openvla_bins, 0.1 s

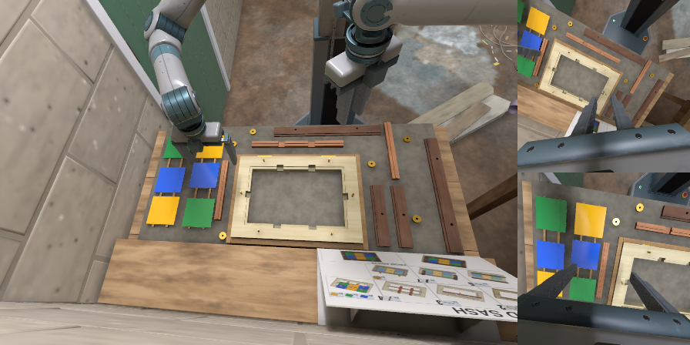R -144 -39 851, 13 44 89, 99 1 -15, 128. L 203 -132 608, 14 44 88, 86 -50 11, 33. Base. Camera 881, -13 -44 -89

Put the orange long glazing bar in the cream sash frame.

128 128 128 128 128 128 255 123 128 150 126 121 115 66 128 128 128
